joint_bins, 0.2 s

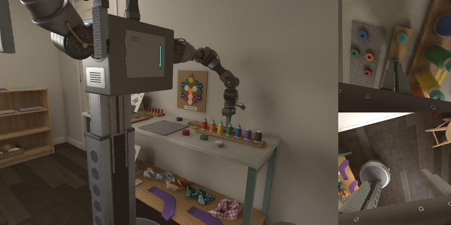R joints -18 134 22 108 -72 39 130, 427 -467 1249, 0 0 -100, 0 -100 0, 110. L joints 70 96 -113 95 -47 -1 88, 224 673 851, 0 0 -100, 0 -100 0, 4. Torso joints 818. Base. Camera 721 -604 1226, -60 77 -22, 79 62 2

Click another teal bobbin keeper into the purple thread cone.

128 128 128 128 128 128 128 255 135 137 151 140 98 126 131 0 128 128 128 128
